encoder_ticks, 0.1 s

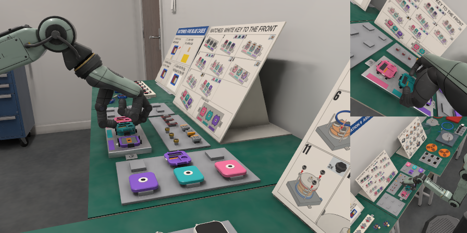R joints -22 -5 114 1 -72 -1, 500 194 825, 0 2 -100, 92 38 0, 23, tips 23 27 129, 23 84 130, 8 54 76, -14 52 67. Torso joints 672. Camera 709 -461 1050, -12 95 -28, 99 12 -3
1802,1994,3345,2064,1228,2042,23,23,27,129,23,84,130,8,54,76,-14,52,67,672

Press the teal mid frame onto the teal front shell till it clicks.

1806,1991,3340,2072,1239,2040,8,24,43,124,25,70,125,8,54,76,-14,52,67,672
